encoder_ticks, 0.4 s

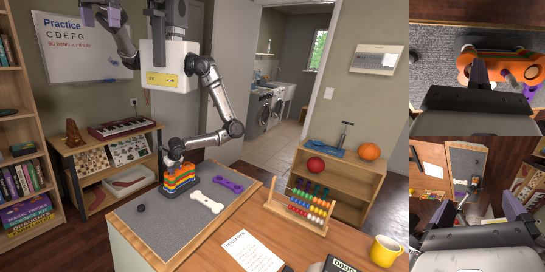R joints 124 -19 -108 21 -50 110 -138, 569 100 818, 0 0 -100, 0 -100 0, 94. L joints 0 36 -43 110 41 -79 -71, 273 166 138, -12 -26 -96, -90 43 0, 0. Torso joints 719. Base. Camera 1116 670 763, -86 -33 -39, -38 92 6
3461,1830,814,2291,1474,3295,480,94,2048,2453,1561,3305,2518,1148,1237,0,719,0,0,2048

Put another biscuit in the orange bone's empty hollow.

3461,1830,814,2289,1474,3296,479,94,2047,2443,1568,3301,2514,1140,1231,0,719,0,0,2048
